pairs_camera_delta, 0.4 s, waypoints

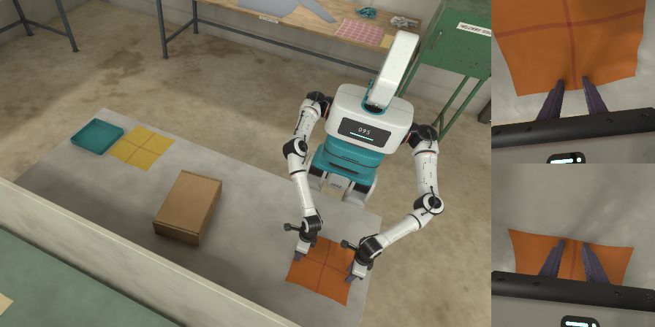R 232 398 1418, -7 65 75, 39 -68 63, 38. L 441 474 1372, -6 65 76, 39 -68 62, 38. Base. Camera 1327, 7 -65 -75

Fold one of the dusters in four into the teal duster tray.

R: position x=+0 y=+3 z=+3 grip=-7 | L: position x=+0 y=+2 z=+2 grip=-7 | base forward=+0 left=+0 turn_left=+0.0
